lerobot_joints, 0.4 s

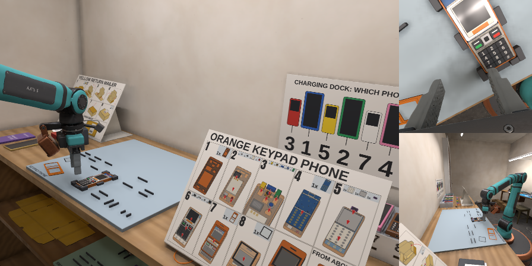R joints -21 -17 126 -1 70 -136, 445 143 63, 1 -1 -100, -39 -92 1, 57. Base. Camera -113 -776 496, 77 57 -28, 61 -79 5
{"j1.pos": -21.0, "j2.pos": -16.6, "j3.pos": 125.6, "j4.pos": -1.0, "j5.pos": 70.5, "j6.pos": -135.6, "grip.pos": 52, "forward.pos": 0.0, "left.pos": 0.0, "turn_left.pos": 0.0}

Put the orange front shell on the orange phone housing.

{"j1.pos": -29.6, "j2.pos": -13.4, "j3.pos": 122.8, "j4.pos": -0.2, "j5.pos": 70.4, "j6.pos": -78.4, "grip.pos": 52, "forward.pos": 0.1, "left.pos": 0.0, "turn_left.pos": 0.0}
